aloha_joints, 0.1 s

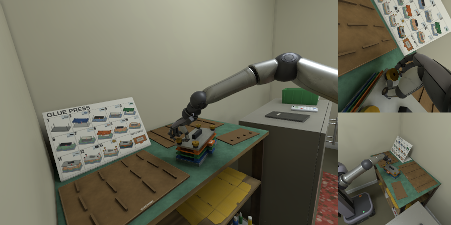R joints 122 10 48 77 -74 -38 45, 614 41 89, -1 0 -100, 95 31 -1, 20, tips 14 17 90, 14 61 92, 6 37 62, -9 34 55. Torso joints 629. Base. Camera 155 427 366, 77 -59 -24, -62 -78 -10
[2.135, 0.174, 0.833, 1.339, -1.299, -0.669, 0.780, 0.24, 0.014, 0.017, 0.090, 0.014, 0.061, 0.092, 0.006, 0.037, 0.062, -0.009, 0.034, 0.055, 0.629, 0.000, 0.000, 0.000]

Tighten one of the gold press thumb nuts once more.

[2.136, 0.172, 0.830, 1.340, -1.301, -0.667, 0.788, 0.23, 0.014, 0.019, 0.091, 0.014, 0.059, 0.092, 0.006, 0.037, 0.061, -0.009, 0.034, 0.054, 0.629, 0.000, 0.000, 0.000]
